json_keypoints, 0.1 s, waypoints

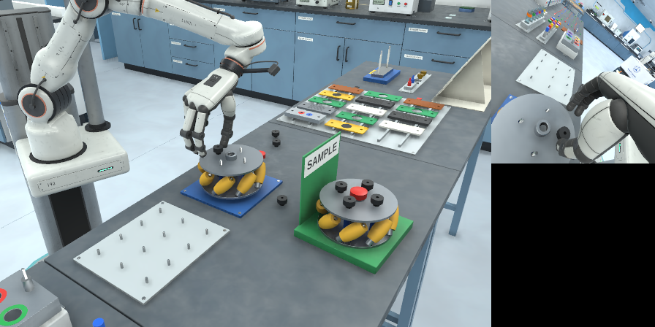R 501 322 122, 1 -10 -99, 22 -97 10, 60, tips 22 23 177, 34 104 178, 9 104 178, -14 57 94, -31 56 85. Camera 1399 -118 616, -75 45 -48, 53 85 -2
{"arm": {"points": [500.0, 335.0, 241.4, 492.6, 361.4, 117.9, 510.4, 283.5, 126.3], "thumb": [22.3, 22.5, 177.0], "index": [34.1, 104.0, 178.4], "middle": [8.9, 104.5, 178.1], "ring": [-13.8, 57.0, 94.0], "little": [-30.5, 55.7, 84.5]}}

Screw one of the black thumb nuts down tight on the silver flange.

{"arm": {"points": [526.1, 327.3, 247.3, 520.8, 346.5, 124.4, 535.1, 282.2, 131.6], "thumb": [24.7, 37.3, 176.0], "index": [34.1, 103.6, 178.4], "ring": [-14.6, 57.2, 93.3], "little": [-30.0, 55.8, 84.3]}}
